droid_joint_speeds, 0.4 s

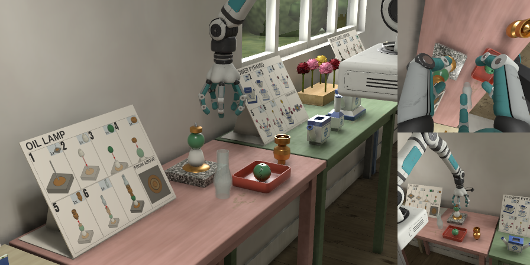R joints 9 49 93 0 37 -158, 627 -86 213, 1 0 -100, -86 51 -1, 85, tips 0 -50 147, 47 -15 146, 29 40 147, -30 42 146, -47 -15 146. Torso joints 891. Camera -245 1483 687, 50 -81 -29, -85 -52 -1

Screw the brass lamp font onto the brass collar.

[0.38, -0.08, 0.34, 0.01, -0.26, -0.06, 0.47, 0.000, 0.000, 0.000, 0.000, 0.000, 0.000, 0.000, 0.000, 0.000, 0.003, -0.003, 0.000, 0.000, 0.000, 0.000, 0.000]
